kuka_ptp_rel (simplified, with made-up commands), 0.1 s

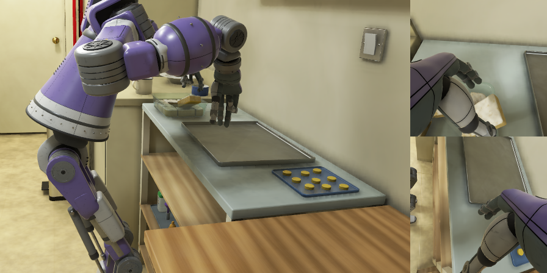R joints 139 118 -107 133 99 -88 -37, 236 -382 178, -15 -21 -97, 56 79 -26, 96, tips 15 -12 123, 23 106 124, 6 106 125, -10 40 66. L joints 94 98 -91 121 82 -38 57, 397 340 129, -1 -54 -84, -92 -33 22, 74, tips 15 -2 124, 24 -91 126, 6 -91 125, -10 -40 66. Torso joints 478. Base. Camera -145 -1325 441, 33 90 -29, 94 -33 7

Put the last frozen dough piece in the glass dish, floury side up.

L: PTP_REL {A1 -1.25, A2 -0.18, A3 -1.16, A4 0.42, A5 -3.71, A6 2.09, A7 2.71}
